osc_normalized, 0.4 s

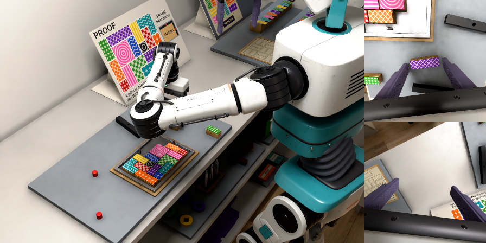R 498 -82 263, 1 1 -100, 26 97 1, 128. L 434 275 55, 0 0 -100, 90 45 0, 84. Base. Camera -518 945 992, 61 -47 -63, -61 -79 0

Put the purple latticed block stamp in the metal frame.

[0.000, 0.000, 0.000, 0.000, 0.000, 0.000, -1.00, 0.002, 0.001, -0.055, 0.000, 0.000, 0.000, 0.03, 0.000, 0.000, 0.000]
